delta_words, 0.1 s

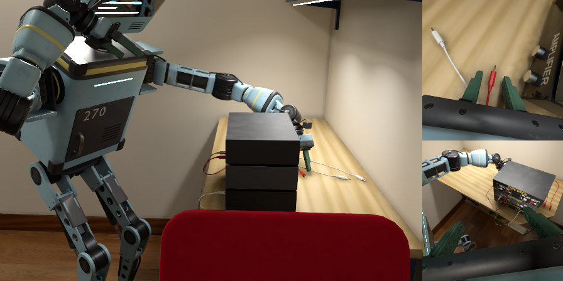R -236 104 1100, 66 63 40, 60 -12 -79, 110. L 318 527 1255, 12 76 -63, -98 0 -18, 36. Base. Camera 551, 0 32 95, 100 1 0

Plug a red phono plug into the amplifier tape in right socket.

R right 0 L down 5 tipaway 0 B500500500
